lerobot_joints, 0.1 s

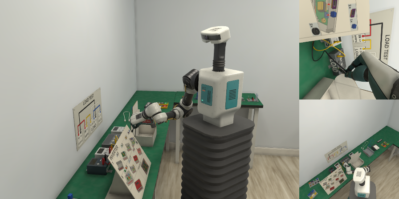R joints -25 33 132 -22 -92 24, 265 -451 200, -23 -60 -77, 93 -38 1, 0, tips 14 42 126, 16 55 126, 6 45 65, -10 42 58, -21 41 53. Torso joints 451. Base. Camera 1105 1036 920, -52 -80 -30, -84 54 -1
{"j1.pos": -25.5, "j2.pos": 33.3, "j3.pos": 131.9, "j4.pos": -22.2, "j5.pos": -91.9, "j6.pos": 24.2, "grip.pos": 0, "thumb_x.pos": 13.7, "thumb_y.pos": 41.9, "thumb_z.pos": 125.7, "index_x.pos": 16.0, "index_y.pos": 55.0, "index_z.pos": 126.5, "middle_x.pos": 6.1, "middle_y.pos": 44.8, "middle_z.pos": 64.8, "ring_x.pos": -10.1, "ring_y.pos": 42.1, "ring_z.pos": 58.0, "little_x.pos": -21.4, "little_y.pos": 41.2, "little_z.pos": 52.6, "t1.pos": 450.6, "forward.pos": 0.0, "left.pos": 0.0, "turn_left.pos": 0.0}

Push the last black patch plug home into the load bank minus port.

{"j1.pos": -30.4, "j2.pos": 26.7, "j3.pos": 131.2, "j4.pos": -28.8, "j5.pos": -83.7, "j6.pos": 22.4, "grip.pos": 0, "thumb_x.pos": 15.3, "thumb_y.pos": 52.7, "thumb_z.pos": 122.7, "index_x.pos": 17.8, "index_y.pos": 42.0, "index_z.pos": 122.6, "middle_x.pos": 6.1, "middle_y.pos": 44.8, "middle_z.pos": 64.9, "ring_x.pos": -10.2, "ring_y.pos": 42.9, "ring_z.pos": 57.9, "little_x.pos": -20.9, "little_y.pos": 41.0, "little_z.pos": 52.1, "t1.pos": 450.6, "forward.pos": 0.1, "left.pos": 0.0, "turn_left.pos": 0.0}
